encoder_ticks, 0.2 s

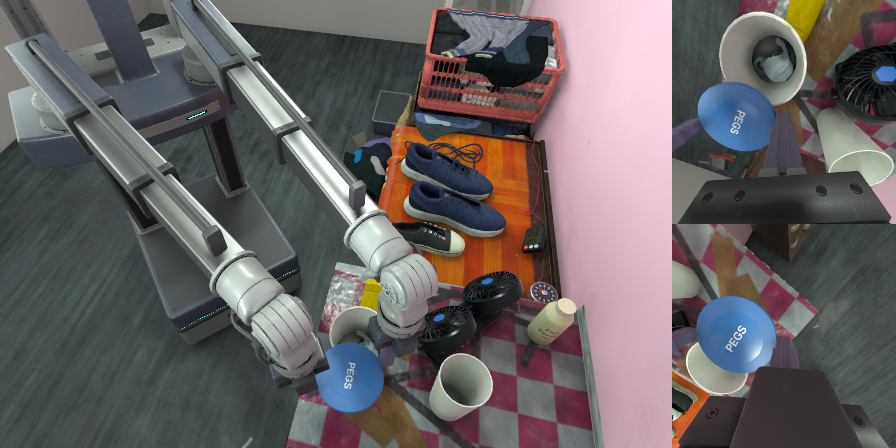R joints -12 201 184 2 -83 24, 845 3 194, 10 5 -99, -20 -98 -7, 0. L joints 0 202 202 5 -86 -12, 871 143 194, 7 -9 -99, 21 98 -7, 0. Torso joints 522. Camera 1034 -57 912, -52 31 -80, 53 85 -1
1913,201,184,2067,1098,2317,0,2043,202,202,2106,1070,1916,0,522

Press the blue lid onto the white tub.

1891,193,176,2071,1101,2336,0,2060,191,191,2113,1067,1899,0,522
